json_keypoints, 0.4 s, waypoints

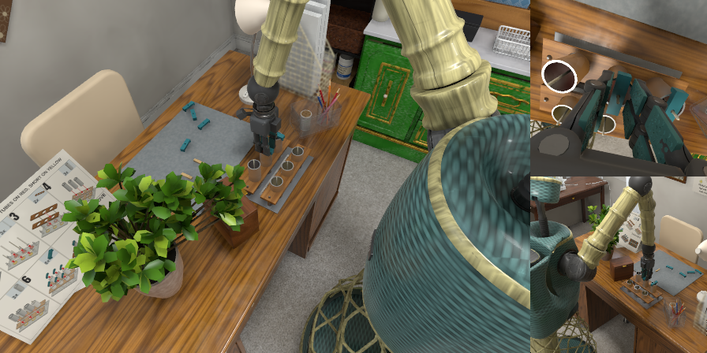R 546 -342 135, 0 -1 -100, -20 -98 1, 24. Base. Camera 296 335 942, 21 -56 -80, -95 -32 -3
{"arm": {"points": [545.4, -341.0, 254.8, 550.1, -320.4, 134.6, 541.2, -363.9, 135.0]}, "base": [0.0, 0.0, 0.000]}

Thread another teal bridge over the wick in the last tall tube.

{"arm": {"points": [545.8, -340.8, 263.1, 550.5, -319.3, 143.0, 541.3, -363.9, 143.3]}, "base": [0.1, 0.0, 0.000]}
